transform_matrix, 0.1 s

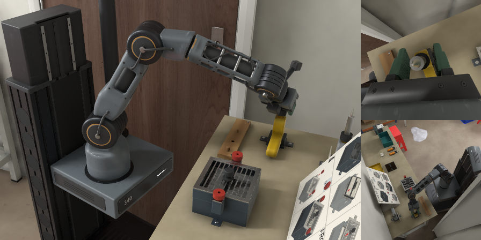R 494 319 131, 0 70 -72, 100 1 1, 44. Base. Camera 859 -764 740, -48 71 -52, 82 57 2
matrix: -0.015 1.000 0.002 0.494 0.715 0.010 0.699 0.319 0.699 0.012 -0.715 0.131; gripper: 0.044
base: 0.000 0.000 0.000

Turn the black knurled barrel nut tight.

matrix: -0.305 0.910 -0.283 0.493 0.647 0.415 0.639 0.319 0.699 0.012 -0.715 0.130
